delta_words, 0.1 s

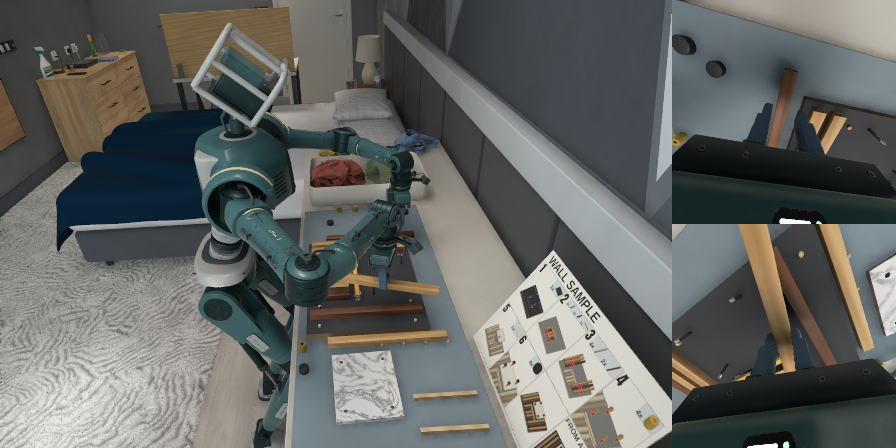R 90 749 906, 1 100 0, -29 0 -96, 21. L 175 774 1255, 0 100 0, 3 0 -100, 32. Base. Camera 858, -3 53 85, 100 5 0

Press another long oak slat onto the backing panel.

R left 30 down 15 near 1 ccw 12 tipleft 1 close 21 L right 0
